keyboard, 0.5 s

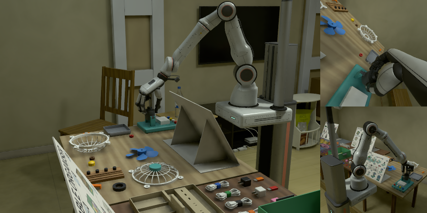R -69 518 1850, -6 99 10, -92 -2 -40, 48, tips 22 27 177, 34 95 178, 9 98 178, -15 61 80, -31 60 72. Base. Camera 631, 0 26 97, 100 1 0

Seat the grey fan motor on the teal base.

> f9 x15 thumb 0 2 0 index 0 -1 0
